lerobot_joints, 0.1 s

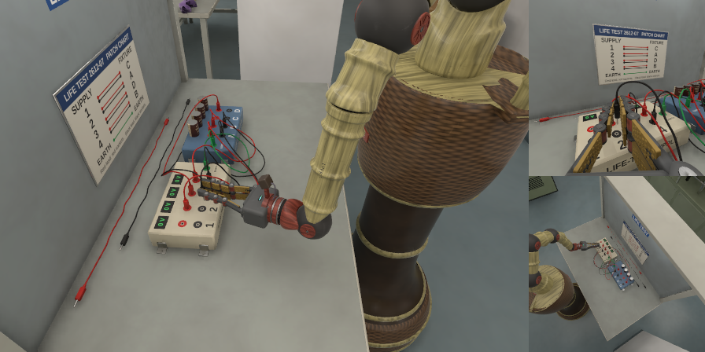R joints -37 48 76 44 -113 81 -11, 638 137 137, 87 -49 -7, -49 -87 1, 11. Torso joints 418. Base. Camera 550 733 730, -7 -73 -68, -100 9 0
{"j1.pos": -36.6, "j2.pos": 48.3, "j3.pos": 75.9, "j4.pos": 44.3, "j5.pos": -112.7, "j6.pos": 81.3, "j7.pos": -10.7, "grip.pos": 8, "t1.pos": 417.6, "forward.pos": 0.0, "left.pos": 0.0, "turn_left.pos": 0.0}

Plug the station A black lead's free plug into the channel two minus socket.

{"j1.pos": -35.8, "j2.pos": 52.0, "j3.pos": 74.4, "j4.pos": 41.9, "j5.pos": -113.9, "j6.pos": 81.0, "j7.pos": -10.6, "grip.pos": 0, "t1.pos": 417.7, "forward.pos": 0.0, "left.pos": 0.0, "turn_left.pos": 0.0}
